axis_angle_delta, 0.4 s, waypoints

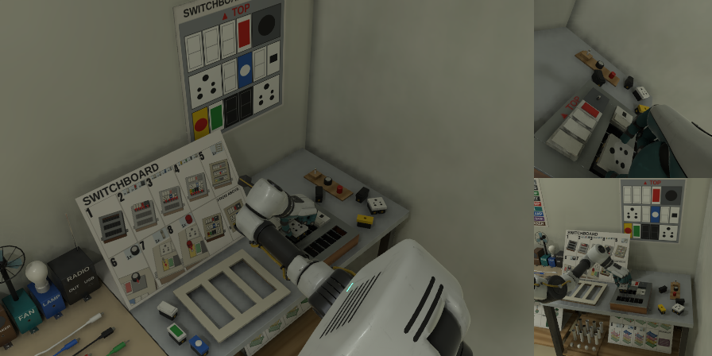R 448 -644 84, -2 -10 -99, -25 -96 10, 24, tips 15 20 124, 15 73 125, 7 45 63, -10 43 56, -22 42 51. Base. Camera -24 244 1051, 42 -66 -63, -84 -54 0

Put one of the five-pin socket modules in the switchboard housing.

position: 0.0 0.0 -1.1; gripper: 0.9; thumb: 0.2 2.6 -0.7; index: 0.3 -2.3 -0.7; middle: 0.0 0.0 0.0; ring: 0.0 0.0 0.0; little: 0.1 -0.1 0.0
base: 0.0 0.0 0.0
